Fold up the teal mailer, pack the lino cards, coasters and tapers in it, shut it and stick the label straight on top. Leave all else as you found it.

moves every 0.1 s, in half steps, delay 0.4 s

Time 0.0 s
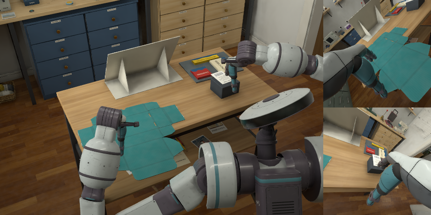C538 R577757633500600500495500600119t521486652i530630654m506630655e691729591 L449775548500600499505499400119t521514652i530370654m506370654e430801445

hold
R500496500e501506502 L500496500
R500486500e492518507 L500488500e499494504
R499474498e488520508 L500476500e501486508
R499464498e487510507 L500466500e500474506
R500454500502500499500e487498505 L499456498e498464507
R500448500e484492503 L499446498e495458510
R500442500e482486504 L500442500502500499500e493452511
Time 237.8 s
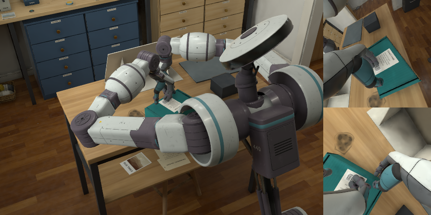C538 R503789656546574452449567554019t521537654i530576655m506576655e604726647 L492782629483597483430476433053t522479653i529406654m506406654e421742530

Rt502505499 Li501498501
R502508499
R502512499t502506499 L498510501492500496500i501497501
R502514499 L498510501488500491500m500498500
Rt502507499 L506510492i501496501
L517510481
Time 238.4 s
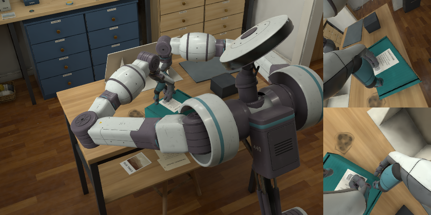C538 R503789656546574452449567554018t520537653i530576655m506576655e604726647 L492782629483597484430477433051t522479653i530408654m506406654e421742530

Rt503508499 L521510476499502503500i501496500m500497501
Rt503509499 L523510475
Rt503509499 L523510475499502503500m500498502
Rt503510498 L521510476499500503500i500496500
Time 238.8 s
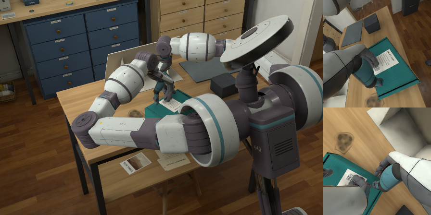C538 R503789656546574451449567554019t520537654i530576655m506576655e604727647 L493782628487597480429477434051t522479653i530407655m506407654e422743529

R501514497 L521510476499500503500m500497502e496498495
Rt503510498 L523510475499500503500
Rt503510498 L523510475
Rt504511498 L522510477499502503500i501499501
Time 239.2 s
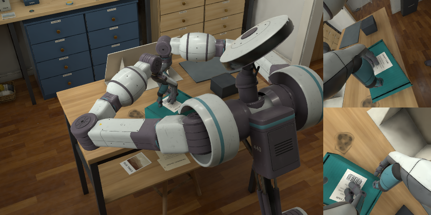C538 R503789656546574451449567554018t521537654i530576655m506576655e604727647 L498782623486597482429477434052t522479653i530406655m506407654e421744528

L514510485
Lm501496501
Rt504512498
Rt504512497 Li500499500
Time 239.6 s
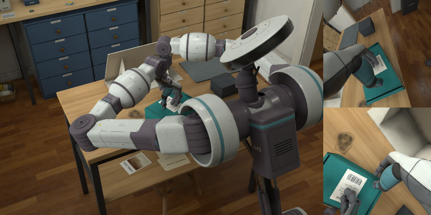C538 R503789656546574451449567554018t520538654i530576655m506576655e604727647 L503783618485597483429477433053t522479653i530404654m505407655e420744526

R503510501t504511497i500501500m500501500 L499502498
R503480509t504507497i500505500m500505500 L497468497m500497500
R507446519t504502498i500508500m500508500 L488430491
R516422533t501492499i500510500m500510500e513454508 L467414473i500501500m500501499
R528424539t498482502i500511500m500511500e522452507 L449428450m500502500
